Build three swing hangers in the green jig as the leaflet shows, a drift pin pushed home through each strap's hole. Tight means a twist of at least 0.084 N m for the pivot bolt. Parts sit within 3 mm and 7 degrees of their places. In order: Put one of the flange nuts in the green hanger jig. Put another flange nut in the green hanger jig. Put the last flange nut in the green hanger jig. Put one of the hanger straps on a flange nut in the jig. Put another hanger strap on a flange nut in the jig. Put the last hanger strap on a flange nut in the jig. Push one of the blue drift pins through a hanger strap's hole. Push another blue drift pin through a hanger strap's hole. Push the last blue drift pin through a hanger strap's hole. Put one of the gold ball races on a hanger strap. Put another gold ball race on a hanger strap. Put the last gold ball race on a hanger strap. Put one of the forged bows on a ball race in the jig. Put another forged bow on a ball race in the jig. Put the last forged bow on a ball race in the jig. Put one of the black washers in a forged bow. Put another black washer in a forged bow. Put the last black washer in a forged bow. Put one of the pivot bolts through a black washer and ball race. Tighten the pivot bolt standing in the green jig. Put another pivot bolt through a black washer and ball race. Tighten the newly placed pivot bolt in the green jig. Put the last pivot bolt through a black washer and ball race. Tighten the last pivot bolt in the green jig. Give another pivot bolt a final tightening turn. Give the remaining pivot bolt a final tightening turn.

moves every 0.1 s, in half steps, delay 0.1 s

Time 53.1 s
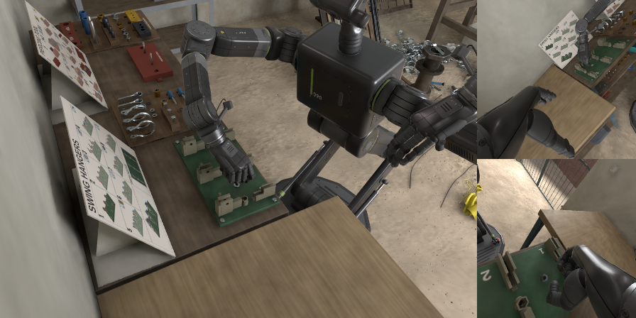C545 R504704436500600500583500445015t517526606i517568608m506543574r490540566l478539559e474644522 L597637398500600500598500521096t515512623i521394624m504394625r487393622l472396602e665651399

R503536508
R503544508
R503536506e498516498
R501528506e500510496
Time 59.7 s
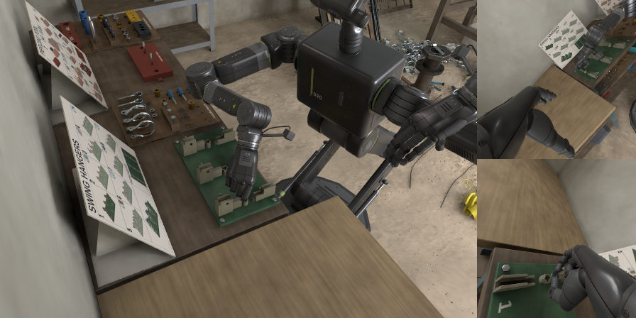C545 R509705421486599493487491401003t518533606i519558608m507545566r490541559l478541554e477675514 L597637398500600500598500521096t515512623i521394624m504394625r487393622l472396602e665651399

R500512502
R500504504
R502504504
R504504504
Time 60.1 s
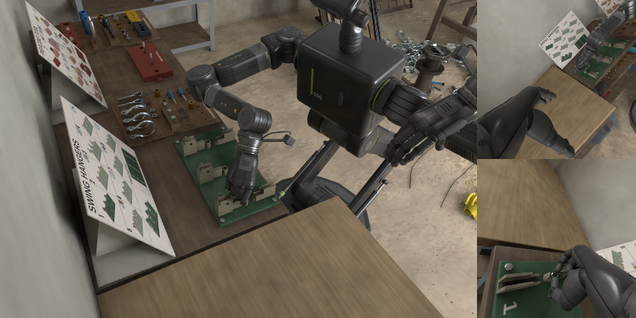C545 R509709421486599493484491402003t518533606i519558608m507545566r490541559l478541554e477677515 L597637398500600500598500521096t515512623i521394624m504394625r487393622l472396602e665651399

hold
R504504504502490502500
R505504506504482502500e495492506
R504504504504478502500
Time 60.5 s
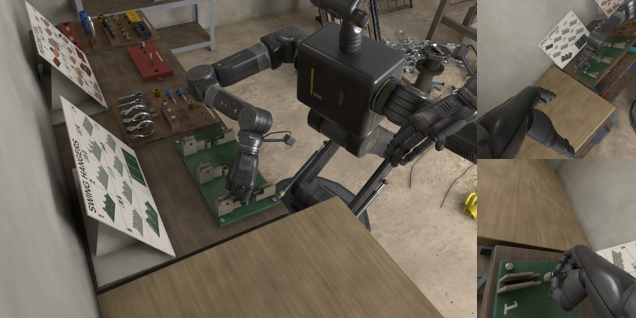C545 R510709421486599493486491401003t517533606i519558608m507545566r490541559l478541554e477677515 L597637398500600500598500521096t515512623i521394624m504394625r487393622l472396602e665651399

R504504502504476502500
R502504502504476502500
R502504502504476502500
R502504504504476502500
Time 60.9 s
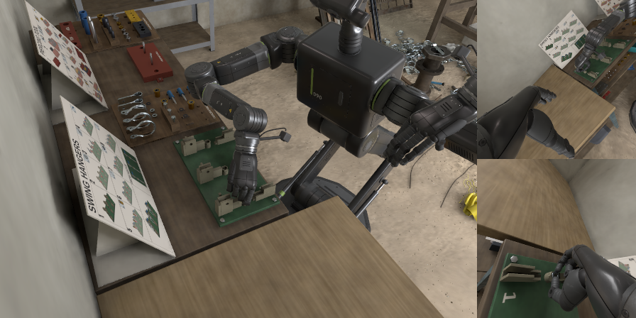C545 R510709421486599493502493400003t517533606i519559608m507545566r490541559l478541554e476675516 L597637398500600500598500521096t515512623i521394624m504394625r487393622l472396602e665651399

R502504504504476500500
R502504502504474500500
R504504500504474502500
R502504502502476502500
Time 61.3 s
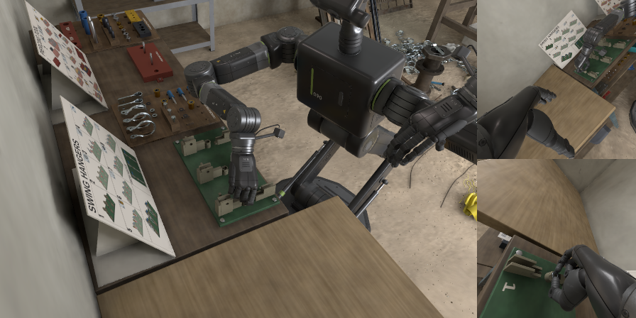C545 R510709421486599494519496402003t517533606i519559608m507545566r490541559l478541554e476675517 L597637397500600500598500521096t515512623i521394624m504394625r487393622l472396602e665651399

R500502502502476502500
R500502504504476502500
R502498504504476502500
R502498502502476500500
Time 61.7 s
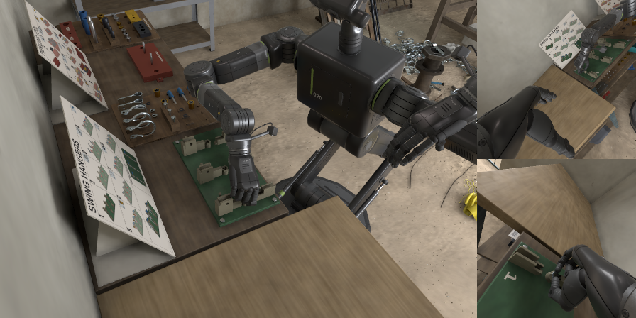C545 R510710421486599493535499406003t517533606i519558608m507545566r490541559l478541554e476675517 L597637397500600500598500521096t515512623i521394624m504394625r487393622l472396602e665651399

R504498502502476500500
R502498502502478502500
R502498502504476502500
R500498504504476502500
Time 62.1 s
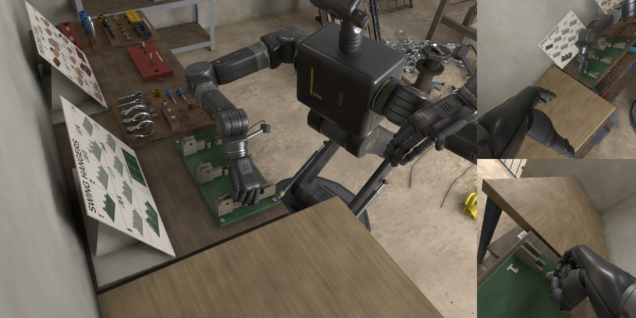C545 R510710421486599493550501413004t518533606i519559609m507545566r490541559l478541554e476675516 L597637398500600500598500521096t515512623i521394624m504394625r487393622l472396602e665651399

R503500506504476502500e503494492
R502500504502478502500
R502498502502476502500
R502498502504476502500
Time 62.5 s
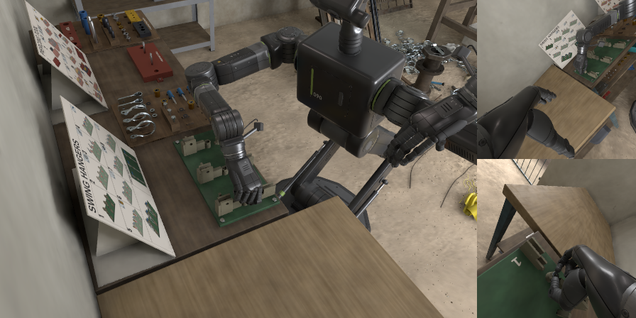C545 R511710421486599493563504423004t518533607i519559609m507545566r490541559l478541554e477674514 L597637397500600500598500521096t515512623i521394624m504394625r487393622l472396602e666651399

R500498502504476502500
R500498504502478502500
R500498504502478502500
R502500502504476502500
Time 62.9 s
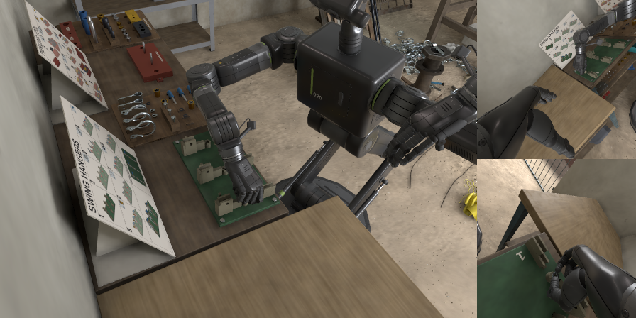C545 R511710421486599493575506435004t519533607i519559609m507545566r490541559l478541554e478674512 L597637397500600500598500521096t515512623i521394624m504394625r487393622l472396602e665651399

R502498500504476502500t500501499m500499501
R500498500502476502500r499500501
R498498500502480500500i500497498l500499501
R498498502503498492500t498502499m500500501
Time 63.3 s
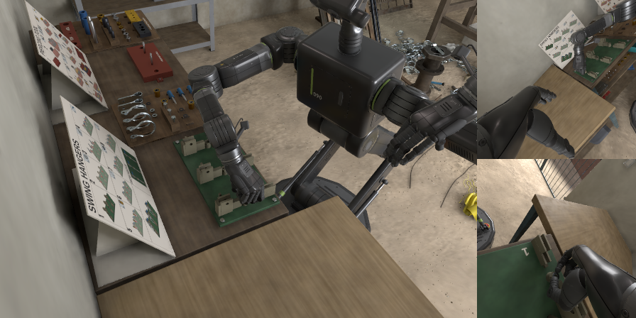C545 R511710421486599494585509448003t520533607i519558608m507544567r490541559l478541554e480674508 L597637398500600500598500521096t515512623i521394624m504394625r487393622l472396602e665651399

R498500500505518486500
R496500500506528481500i501496498l501500499
R496500500508530481500i501497498
R496500500505530488500t499503498m500500499r500501499e493502513
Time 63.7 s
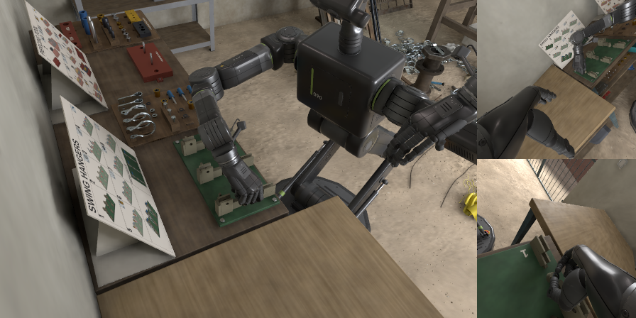C545 R511710421494600498582503443003t519532607i518558608m507544568r490541560l478540555e480675508 L597637398500600500598500521096t515512623i521394624m504394625r487393622l472396602e665651399

R498500500501528494500t499502498i500497499
R498500502500518498500
R498500502500508500500
hold
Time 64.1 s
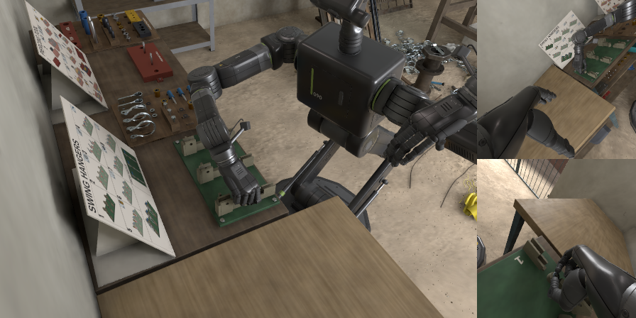C545 R511710421501600500571500429003t518533607i518558608m507544567r490542559l479540554e479676511 L597637398500600500598500521096t515512623i521394624m504394625r487393622l472396602e666651399

Rt500503498
hold
Rt500501499i500498499
Rt500499500i500499500
Ri500501500
Rt500498500i500502500
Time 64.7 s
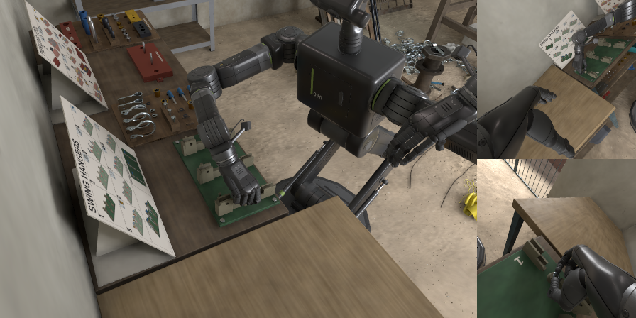C545 R511710421500600501570500429004t518532607i518558608m507544567r490542559l479540554e479676511 L597637398500600500598500521096t515512623i521394624m504394625r487393622l472396602e665651399

Rt500497500i500503500
Rt500496501i499504500
R500498502t499494501i498508500m500500503r500500502l500500502
Rt499494501i499508500m500500505r500500503l500499504
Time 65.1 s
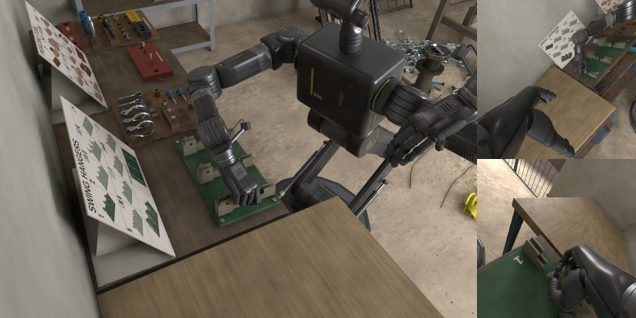C545 R511710421500600501570500429008t518529607i518561607m507544567r490542559l479540554e479676511 L597637397500600500598500521096t515512623i521394624m504394625r487393622l472396602e665651399

Rt499497500i500505500m500500506r500501503
Rt500501499i500501500r500500502l501499503
Rt500503499i500499500m500500503r500500502l500500502
hold
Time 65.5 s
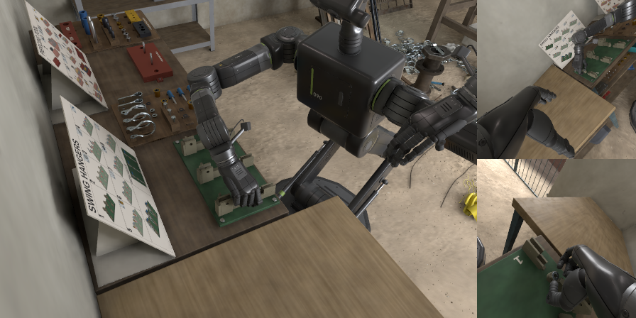C545 R511711421500600501570500429014t518526607i518567607m507544573r490542563l479539558e479676511 L597637397500600500598500521096t515512623i521394624m504394625r487393622l472396602e665651399

Ri500499500r500500502l500500501
Rr500499501
Rr500499501
R500494504t500498500i500502500r500499501
R497478508498502500500
R487462517498506502500
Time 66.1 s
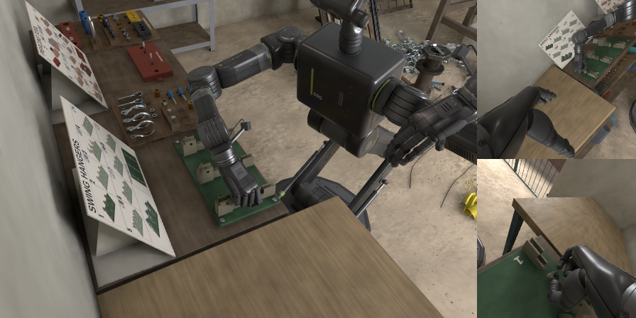C545 R511710421500600501570500429013t518527606i517567607m507543574r490541565l478539559e479675511 L597637397500600500598500521096t515512623i521394624m504394625r487393622l472396602e666651399

R469456541496510504500
R452462566496514504500
R437472584495516506500e460486594
R432480590495516506500e465488601
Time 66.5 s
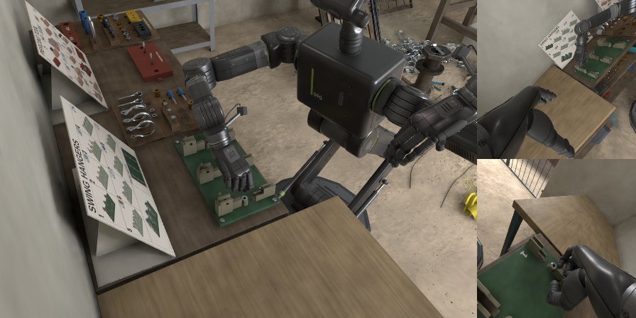C545 R503702430497600498564500423015t518526606i517568607m507543574r490540566l478539559e474673519 L597637397500600500598500521096t515512623i521394624m504394625r487393622l472396602e666651399

R430484592497516506500e473492603
R432488590496514504500e481498602
R430490590496514504500
R430492592496514504500
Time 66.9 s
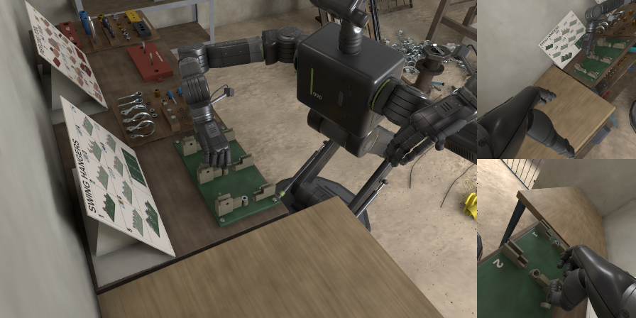C545 R489700448492600495556500417015t518526606i517568607m507543574r490540566l478539559e468671541 L597637398500600500598500521096t515512623i521394624m504394625r487393622l472396602e666651399

R430492592499514506500
R430494592499514506500
R432496592499512506500
R430498592499512506500e518488593
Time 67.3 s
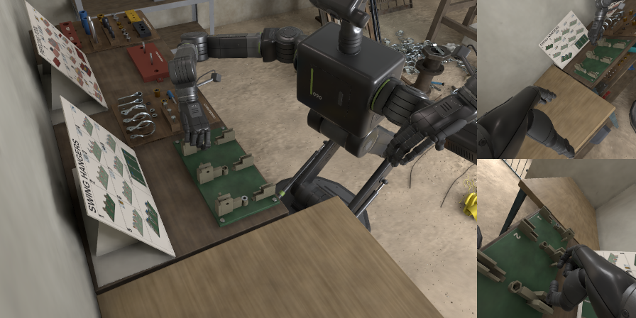C545 R474698467488599494547500412015t518526606i517568607m507543574r490540566l478539559e468671562 L597637398500600500598500521096t515512623i521394624m504394625r487393622l472396602e666652399

R430500592499514506500
R430498590496514504500
R432500590498512504500
R430502590499512506500
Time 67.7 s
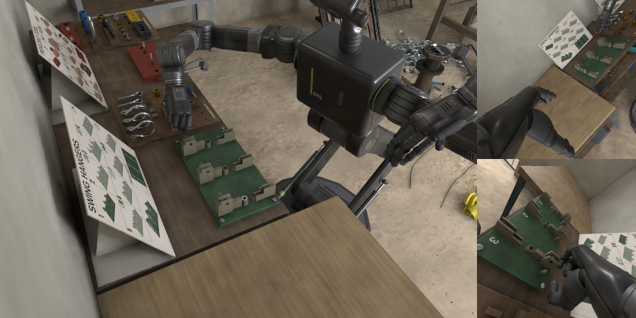C545 R459699485483598493539500408015t518526606i517568607m507543574r490540566l478539559e472669580 L597637398500600500598500521096t515512623i521394624m504394625r487393622l472396602e666651399

R430504590499514506500
R432506590499514506500
R432506590499512506500
R432508590499512506500
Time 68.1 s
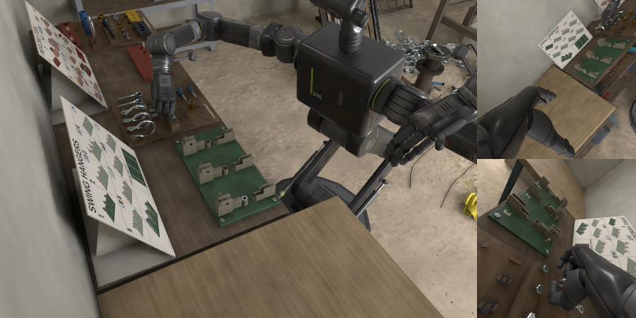C545 R445700503479597493530500405015t518526606i517568607m507543574r490540566l478539559e479667594 L597637398500600500598500521096t515512623i521394624m504394625r487393622l472396602e666651399

R433510586499512506500
R439512580501512506500
R453510562501510506500
R468510543
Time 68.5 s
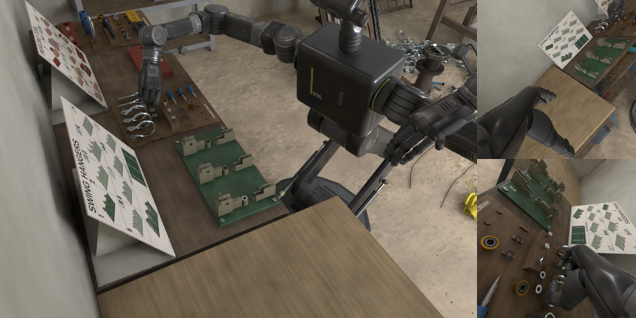C545 R431702520474597495522500402015t518526606i517568607m507543574r490540566l478539559e485665602 L597637398500600500598500521096t515512623i521394624m504394625r487393622l472396602e666651399

R484504521
R495502506500502500500
R500498500
hold
